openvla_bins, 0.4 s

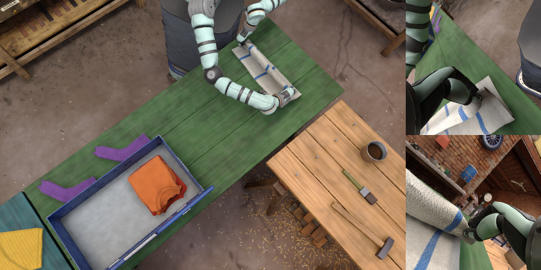R 434 -208 1550, 40 -5 91, 78 -51 -37, 2, tips 14 28 105, 18 43 106, 4 43 106. L 208 -487 1632, 19 14 97, 68 -73 -3, 0, tips 11 -31 105, 14 -44 105, 3 -43 105. Base. Camera 1470, 2 -31 -95

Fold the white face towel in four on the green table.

122 139 148 135 141 118 0 128 128 128 128 128 128 128 128 128 121 140 147 134 135 133 0 128 128 128 128 128 128 128 128 128 128 128 128
